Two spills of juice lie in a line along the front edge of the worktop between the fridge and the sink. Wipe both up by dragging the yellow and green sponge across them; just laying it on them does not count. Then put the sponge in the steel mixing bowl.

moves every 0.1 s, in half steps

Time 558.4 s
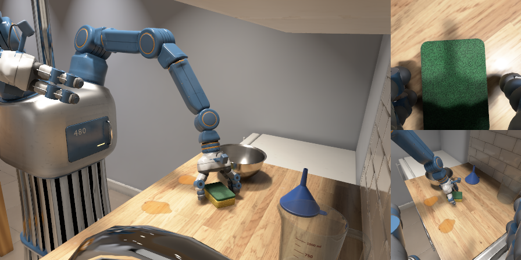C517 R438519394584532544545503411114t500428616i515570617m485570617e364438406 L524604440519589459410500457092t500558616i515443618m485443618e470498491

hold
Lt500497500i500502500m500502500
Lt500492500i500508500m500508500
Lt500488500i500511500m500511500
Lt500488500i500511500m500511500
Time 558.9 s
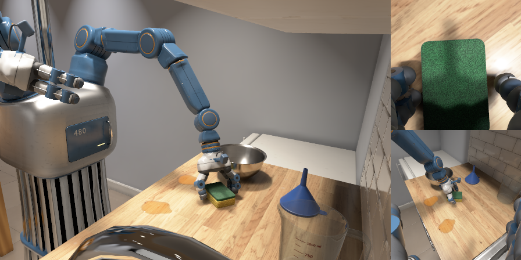C517 R438519394584532544545503411114t500428616i515570617m485570617e364438406 L524604440519589459410500457077t500551616i515451618m485451618e470498491

Lt500488500i500512500m500512500
Lt500488500i500512500m500512500
Lt500489500i500512500m500512500
Lt500498500i500502500m500502500
Lt500494499i500504499m500505499
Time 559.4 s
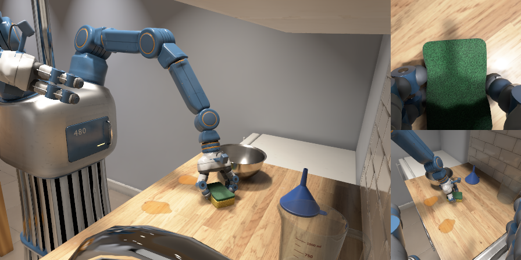C517 R438519394584532544545503411114t500428616i515570617m485570617e364438406 L524604440519589459410500457056t500540616i515462618m485461618e470497491

Lt500491497i500506498m500507498
L500498500
L497490497t500492498i500506499
L489478493m500506499
L475464484i500505499
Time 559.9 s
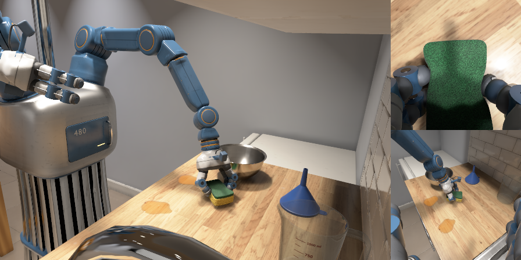C517 R438519394584532544545503411114t500428616i515570617m485570617e364438406 L523601439519589459410500457046t500534615i515465617m485465617e470495490

L458454473t500495499
L440464461500502500500t500495499m500505499
L426480451500504500500
L418494447500506500500t500495499i500504499m500505499
L418500446500506500500
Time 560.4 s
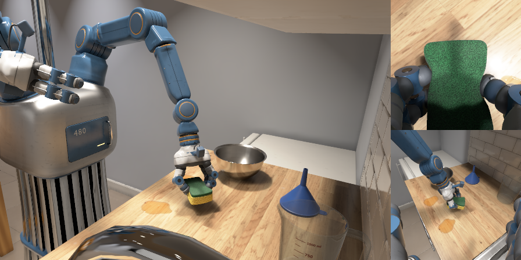C517 R438519394584532544545503411114t500428616i515570617m485570617e364438406 L504594427518589458408500460044t500533615i515467616m485466617e464484485

L418504446500506500500
L416506446501506502500t500495499i500504499m500505499
L416506446501506502500
L416506446500506500500i500504500
L421510449
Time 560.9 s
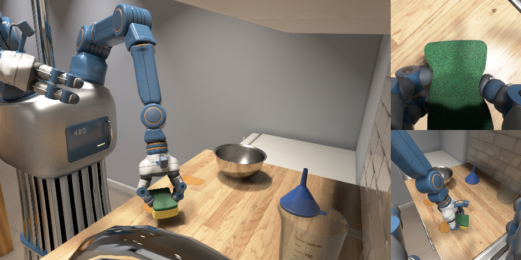C517 R438519394584532544545503411114t500428616i515570617m485570617e364438406 L482596412516589457406500465042t500532615i515467617m485467617e454484475

L429516454500504500500
L446522465500504500500t500497500m500504500
L461530476i500503500m500503500
L477530483t500498500i500502500
L486524490t500498500m500503500
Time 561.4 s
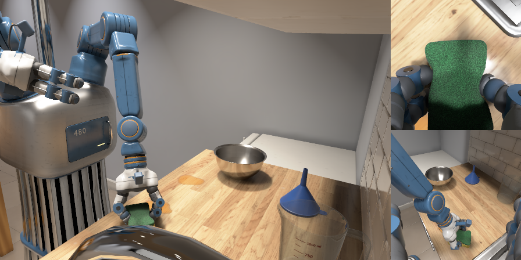C517 R438519394584532544545503411114t500428616i515570617m485570617e364438406 L470603404515589457406500467043t500533616i515467617m485466617e445490467

Li500501500m500502500
L498504501t500498500
Lt500498500
hold
L501500502t500498499
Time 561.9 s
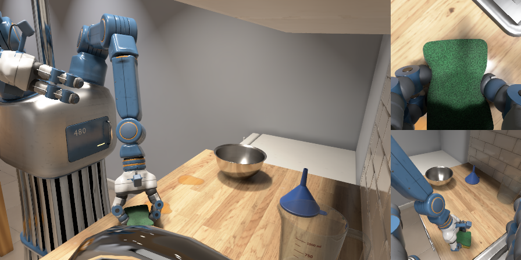C517 R438519394584532544545503411114t500428616i515570617m485570617e364438406 L470604404515589457406500467046t500534616i515466618m485466618e445491467

L506500511
L513502523t500498499
L523502545500498500500
L535500564500494500500m499502500e580496564
L544500577500490500500e585498577
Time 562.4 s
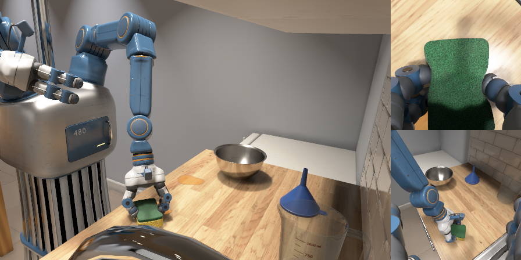C517 R438519394584532544545503411114t500428616i515570617m485570617e364439406 L476604415516589458407500464047t500536616i515466618m485466618e457490476

L550500586500488500500t500496499e579498584
L551500590500486500500e571502587
L549500591500486500500m500503499
L549500591500486500500
L551500590500486500500
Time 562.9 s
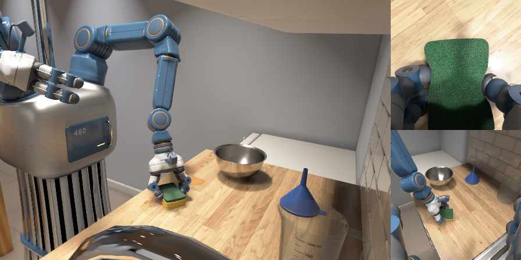C517 R438519394584532544545503411114t500428616i515570617m485570617e364439406 L489604439522589460412500452046t500535616i515466618m485466618e475490499

L551500590500486500500
L548500589500486500500
L548502589500486500500t500496499i500503499
L548500589500486500500
L548500587500486500500
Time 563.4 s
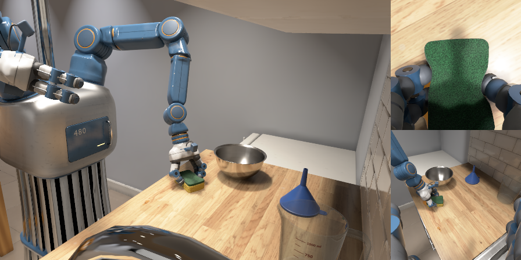C517 R438519394584532544545503411114t500428616i515570617m485570617e364439406 L503604463527589463419500441046t500535616i516467617m485466618e482489520

L538502584501488502500t500495499m500503499
L494500581500490500500m500504499
L447500569
L436500511500504500500
L444500446500510500500m499503499
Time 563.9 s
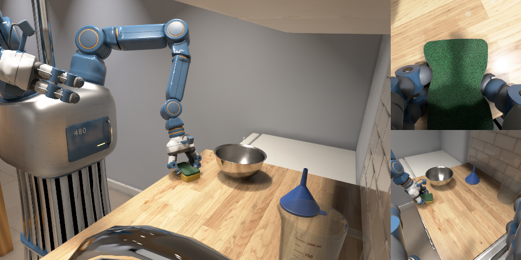C517 R438518394584532544545503411114t500428616i515570617m485570617e364439406 L496604476528589464421500438045t500534616i516467617m485466617e484489537

L447500411502512499500t500497500m499503500
R500502496 L450500406503512501500i500502500m500502500
L448500408501514502500t500498500
L447500411498514501500i500501500e484510429
L448500413500514500500e480510429
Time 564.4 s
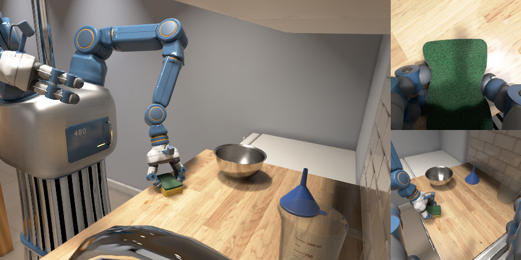C517 R438519394584532544545503411114t500428616i515570617m485570617e364439406 L482604451523589461414500448046t500535616i516466618m485465618e481491515

L449500410500512500500e473506423
L450500408500512500500e468504420
L450500412500514500500e465506424
L451500416500514500500e458502424
L459496426498510501500
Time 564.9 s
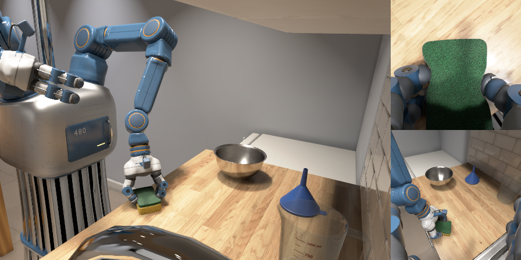C517 R438519394584532544545503411114t500428616i515570617m485570617e364438406 L469604427518589459409500459047t500535616i516466618m485465618e472492494

L483468455498502501500
L514440492499492498500t500498499
L547436527499484498500
L568448551497478499500m500503499
L578456560497474499500t500497499
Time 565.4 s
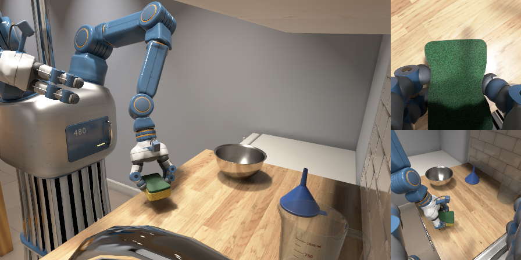C517 R438519394584532544545503411114t500428616i515570617m485570617e364438405 L479591431524588460415500448048t500536616i516466618m485465618e470481495

L580458560497474499500t500495499i500504499m500504499
L579460558499474498500t500494499i500505499m500505499
L578462558499474498500t500493499m500506499
L578464560499474498500
L581468561499474498500t500496499i500503499m500504499e508476544
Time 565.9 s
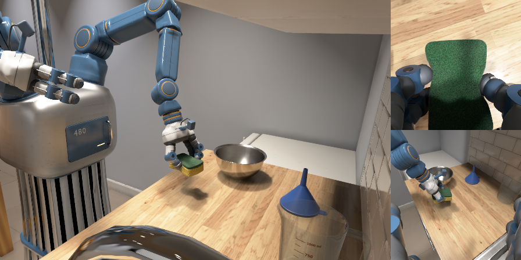C517 R438519394584532544545503411114t500428616i515570617m485570617e364438405 L500580447535588466430501429044t500533616i516467618m485466618e474471508

L583472561499474498500
L583478563499474498500m500503499
L583482563499476496500t500498499i500502499
L582486563499476498500i500501500m500502500
L576488561497478499500
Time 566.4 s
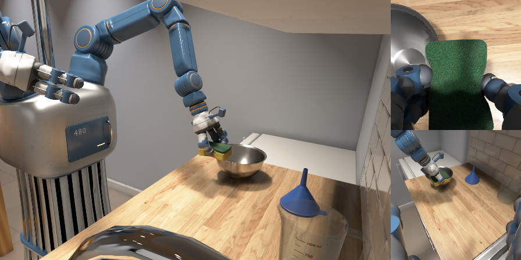C517 R438519394584532544545503411114t500428616i515570617m485570617e364438405 L523575464543587475449500414045t500535616i516467617m485466618e475467517

L567492554497480499500
L549496539499484498500
L530496523501490497500
L512498510
hold
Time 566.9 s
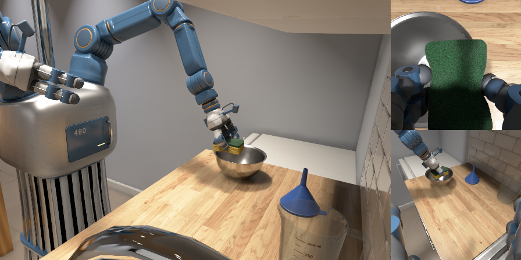C517 R438519394584532544545503411114t500428616i515570617m485570617e364438406 L533575471546586479457501409046t500535616i516466618m485465618e476467520

hold
L508500505500498500500
L518502513500496500500
L530510523498494501500
L540522532498492501500
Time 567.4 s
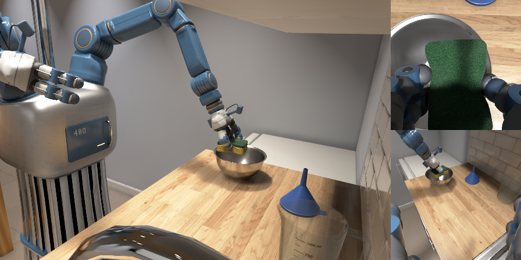C517 R438519394584532544545503411114t500428616i515570617m485570617e364438406 L538576475547586480461500408046t500535616i516466618m485465618e477469520

L539542530499494498500
L527562522499496498500
L518568514
L514564510
L509552507
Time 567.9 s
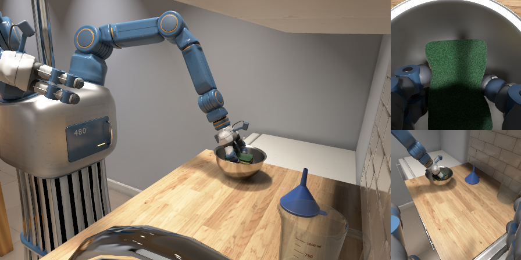C517 R438519394584532544545503411114t500428616i515570617m485570617e364438406 L544593480548586481463500407046t500535616i516466618m485465618e481484521

L506540504
L503528503
L500520500
L500510500
hold
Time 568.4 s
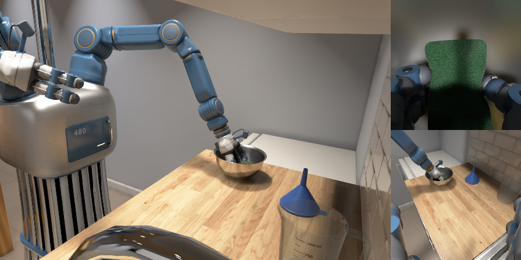C517 R438519394584532544545503411114t500428616i515570617m485570617e364438406 L545599480548586481463500407046t500535616i516466618m485465618e483491521

hold
hold
hold
Lt500499500i499500500m500501499
L498496501t500506500i500494500m500495500
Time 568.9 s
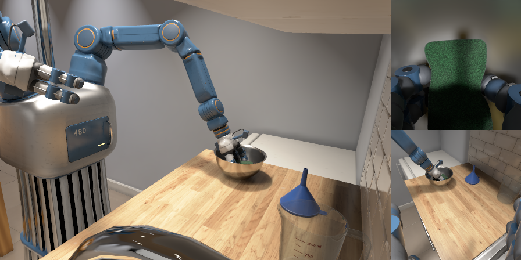C517 R438519394584532544545503411114t500428616i515570617m485570617e364438406 L545599480548586481463500407047t500535616i515466618m485465618e483491521

L498488501t500513500i500488500m500489500
L499478503t500513499i500487499m500488499
L494462502t500512499i500488499m500489499
L491446504t500507499i500493499m500493499e493450509
L485432506t500503500i500497500m500497500e487434511
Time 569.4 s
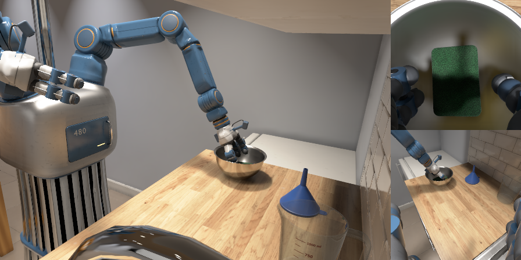C517 R438519394584532544545503411114t500428616i515570617m485570617e364439406 L544589481548585481463500407076t500550616i515452617m485452617e482483522

L476424509m500499500e482426515
L463426516e480424527
L446434522t500499500e479428540
L435440527e478434549
L431448528e475440548
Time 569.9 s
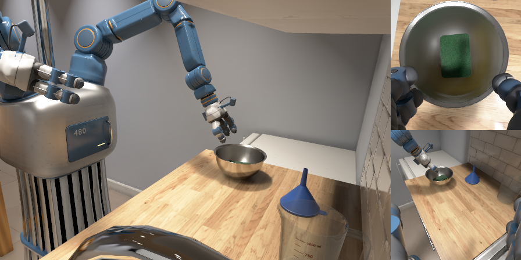C517 R438519394584532544545503411114t500428616i515570617m485570617e364439405 L530570486548585481463500407076t500550616i515451617m485451617e476464531

L437454526e474448540
L444462521e475458531
L461474515e481470522
L476486511e487482511
L489494504e495492504
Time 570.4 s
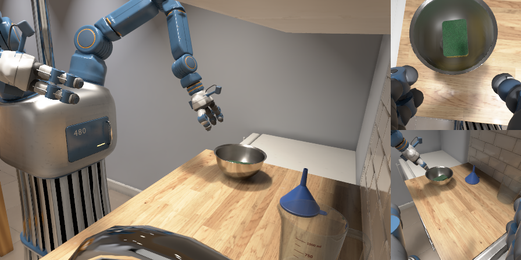C517 R438519394584532544545503411114t500428616i515570617m485570617e364439406 L519563491548585481463500407076t500550616i515451617m485451617e471453539

Le498498501
hold
hold
hold
hold
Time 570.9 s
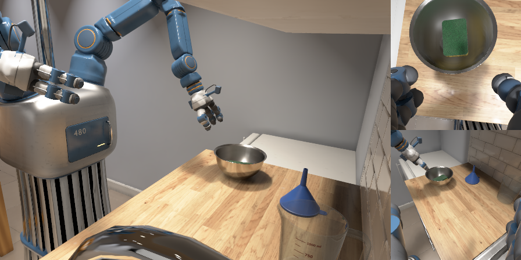C517 R438519394584532544545503411114t500428616i515570617m485570617e364439406 L519563490548586481463500407076t500550616i515451617m485451617e470453539

hold
hold
hold
hold
hold
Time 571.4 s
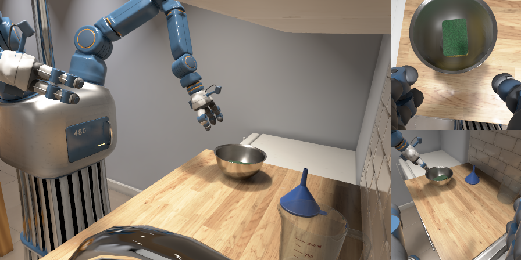C517 R438519394584532544545503411114t500428616i515570617m485570617e364439406 L519563490548586481463500407076t500550616i515451617m485451617e470453539

hold
hold
hold
hold
hold
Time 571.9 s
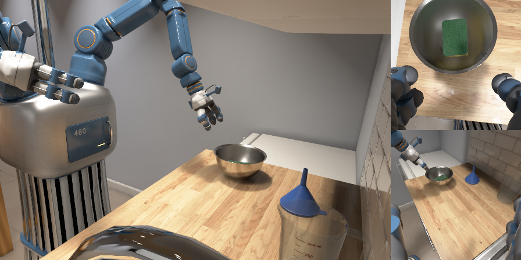C517 R438519394584532544545503411114t500428616i515570617m485570617e364439406 L519563490548586481463500407076t500550616i515451617m485451617e470453539

done
